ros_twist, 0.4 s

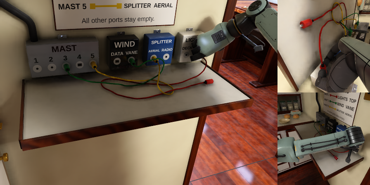R 702 -291 60, 69 -32 -65, 19 95 -26, 3, tips 25 40 129, 25 69 131, 8 54 76, -14 52 67. Camera 160 463 415, 65 -55 -52, -62 -79 6

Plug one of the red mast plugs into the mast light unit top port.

twist: {linear: {x: -0.009, y: 0.003, z: 0.001}, angular: {x: 0.00, y: 0.00, z: 0.00}}
gripper: {position: 0.000}
thumb: {thumb_x: 0.003, thumb_y: 0.001, thumb_z: 0.000}
index: {index_x: 0.002, index_y: -0.002, index_z: -0.004}
middle: {middle_x: 0.000, middle_y: 0.000, middle_z: 0.000}
ring: {ring_x: 0.000, ring_y: 0.000, ring_z: 0.000}
